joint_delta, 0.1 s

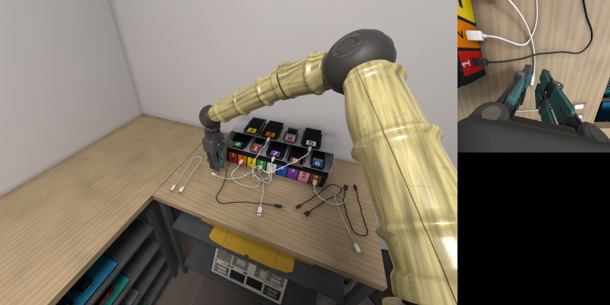R joints 118 4 44 83 -50 -61 3, 794 66 73, -5 -6 -100, -78 62 0, 18. Torso joints 587. Base. Head 1 38. Camera 137 1 649, 79 1 -61, 2 -100 0

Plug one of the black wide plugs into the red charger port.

R484496498499486509457500 B500500500
